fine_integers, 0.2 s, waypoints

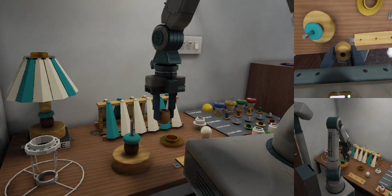R 352 212 947, 1 0 -100, 23 -97 0, 39. Base. Camera -206 389 1157, 94 -21 -26, -21 -98 2
35249,21207,94701,31185,3632,111,3898,0,0,0

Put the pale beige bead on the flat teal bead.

35947,25621,97235,31193,3637,113,3688,0,0,2
